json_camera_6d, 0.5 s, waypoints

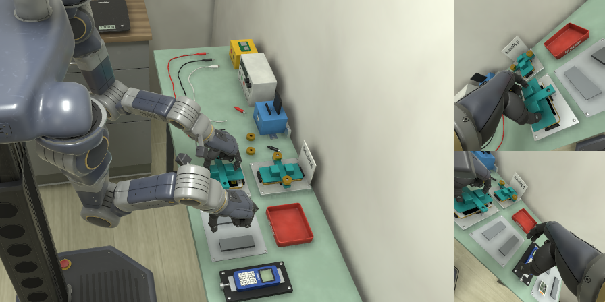R 6 167 1165, -9 69 72, 88 -28 38, 62, tips 15 8 124, 23 85 125, 7 85 125, -10 40 66, -22 39 60. L -14 48 1381, -10 68 72, -97 10 -23, 43, tips 15 -7 125, 15 -85 126, 6 -45 62, -10 -43 56, -22 -42 51. Base. Camera 1957, 9 -69 -72
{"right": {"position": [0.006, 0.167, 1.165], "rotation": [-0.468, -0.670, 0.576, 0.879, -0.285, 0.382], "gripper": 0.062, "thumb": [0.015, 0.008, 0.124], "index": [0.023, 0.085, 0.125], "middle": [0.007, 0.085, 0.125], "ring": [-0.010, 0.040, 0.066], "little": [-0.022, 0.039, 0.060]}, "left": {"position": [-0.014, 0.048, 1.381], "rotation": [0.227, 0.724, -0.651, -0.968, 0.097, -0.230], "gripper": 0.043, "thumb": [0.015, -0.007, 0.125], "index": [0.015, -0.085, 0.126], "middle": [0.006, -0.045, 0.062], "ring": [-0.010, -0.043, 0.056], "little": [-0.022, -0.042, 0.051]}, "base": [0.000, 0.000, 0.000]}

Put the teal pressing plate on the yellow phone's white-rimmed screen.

{"right": {"position": [0.006, 0.166, 1.165], "rotation": [-0.468, -0.670, 0.577, 0.879, -0.285, 0.383], "gripper": 0.062, "thumb": [0.015, 0.008, 0.124], "index": [0.023, 0.085, 0.125], "middle": [0.007, 0.085, 0.125], "ring": [-0.010, 0.041, 0.065], "little": [-0.021, 0.039, 0.060]}, "left": {"position": [-0.014, 0.066, 1.400], "rotation": [0.228, 0.720, -0.655, -0.969, 0.104, -0.223], "gripper": 0.027, "thumb": [0.016, -0.023, 0.124], "index": [0.016, -0.069, 0.125], "middle": [0.006, -0.045, 0.063], "ring": [-0.010, -0.043, 0.056], "little": [-0.022, -0.042, 0.051]}, "base": [0.000, 0.000, 0.000]}
